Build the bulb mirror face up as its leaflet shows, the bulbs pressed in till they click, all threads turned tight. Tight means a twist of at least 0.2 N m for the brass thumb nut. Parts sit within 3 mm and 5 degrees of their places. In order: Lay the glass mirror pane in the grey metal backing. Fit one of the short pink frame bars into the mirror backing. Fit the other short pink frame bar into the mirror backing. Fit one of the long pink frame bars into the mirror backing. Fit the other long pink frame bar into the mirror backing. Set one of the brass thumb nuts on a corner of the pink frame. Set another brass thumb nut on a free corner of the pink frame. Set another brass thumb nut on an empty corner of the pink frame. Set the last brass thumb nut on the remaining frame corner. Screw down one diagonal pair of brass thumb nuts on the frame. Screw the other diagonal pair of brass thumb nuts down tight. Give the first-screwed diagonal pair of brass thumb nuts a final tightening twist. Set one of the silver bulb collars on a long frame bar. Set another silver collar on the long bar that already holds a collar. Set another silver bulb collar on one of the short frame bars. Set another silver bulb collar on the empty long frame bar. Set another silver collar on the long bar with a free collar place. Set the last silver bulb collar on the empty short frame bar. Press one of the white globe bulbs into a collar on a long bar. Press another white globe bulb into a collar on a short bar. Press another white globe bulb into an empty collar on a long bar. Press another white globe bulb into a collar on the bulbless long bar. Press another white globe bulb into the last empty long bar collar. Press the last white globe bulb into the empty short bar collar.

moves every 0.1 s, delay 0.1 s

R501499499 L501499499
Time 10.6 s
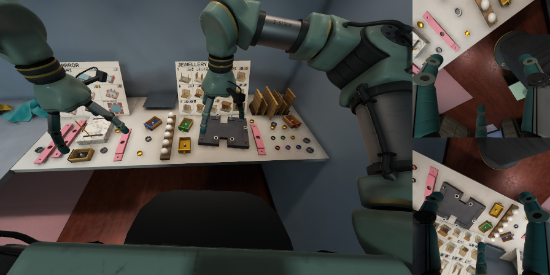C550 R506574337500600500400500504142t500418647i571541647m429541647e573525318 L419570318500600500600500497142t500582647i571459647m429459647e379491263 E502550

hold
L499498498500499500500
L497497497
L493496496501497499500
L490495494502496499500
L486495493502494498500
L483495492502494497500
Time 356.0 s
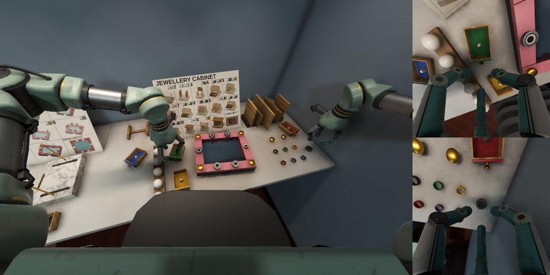C550 R628625350503600501600497494040t500472647i524514647m476514647e629545282 L460618331500600500597500525044t500530646i526485647m474485647e394539312 E500550

hold
hold
R499499499
hold
hold
hold
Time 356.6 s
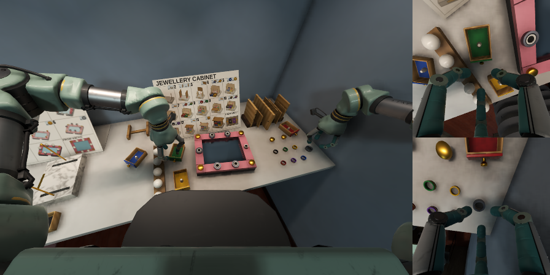C550 R628628350504600501600496494040t500472647i524514647m476514647e629546282 L460618331500600500597500526044t500530646i526485647m474485647e394539312 E500550

hold
R497497499
hold
hold
R498498499
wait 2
R498511498
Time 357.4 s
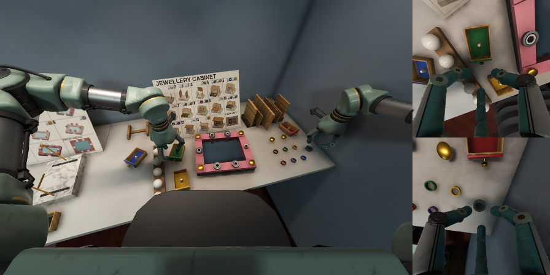C550 R628628350504600501600496494040t500472647i524514647m476514647e629546282 L460618331501600500597500526044t500530646i526485647m474485647e394539312 E500550

R498522498
R498528497
R498526498
R498521498
R498517498
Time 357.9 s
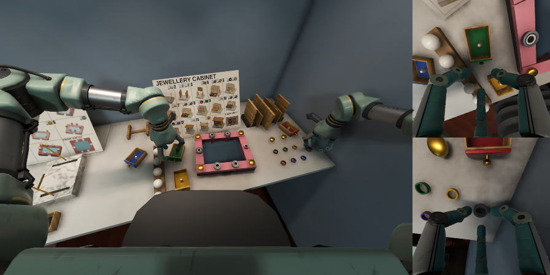C550 R627635350504600501600496494040t500472647i524514647m476514647e628550283 L460618331501600500597500526044t500530646i526485647m474485647e394539312 E500550

R499511499501500499500
hold
hold
hold
R500500499500500500500
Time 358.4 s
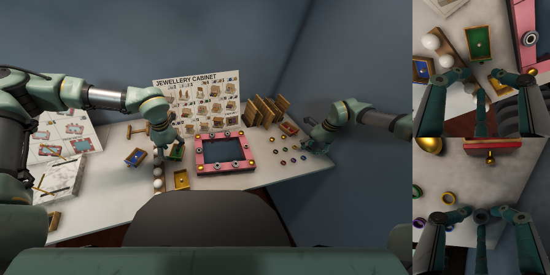C550 R627640350504600502600496494040t500472647i524514647m476514647e628552284 L460618331501600500597499526044t500530646i526485647m474485647e395539312 E500550

Rt500505500i496497500m505497500
hold
Rt500505500i495497500m505497500
Rt500505500i495497500m505497500
Rt500505500i495497500m505497500
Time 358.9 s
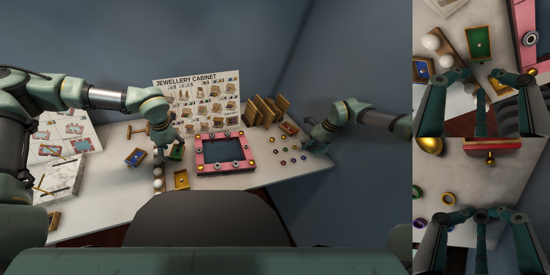C550 R627640350504600502600496494030t500477647i520511647m480511647e628552284 L460618331501600500597500526044t500530646i526485647m474485647e395539312 E500550

R500500498t500502499i497499498m503498498
Rt500505497i493496496m507496496
Rt500507497i491495495m509495495
hold
Rt500506498
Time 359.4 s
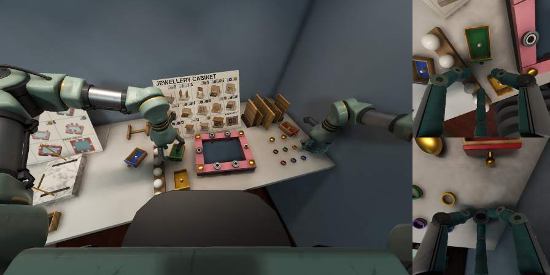C550 R627640350504600502600496494027t500478646i519511646m481510646e628552284 L460618331501600500597500526044t500530646i526485647m474485647e395539312 E500550

hold
hold
R500485498
R499469498
R493450499
R484440498e502470494
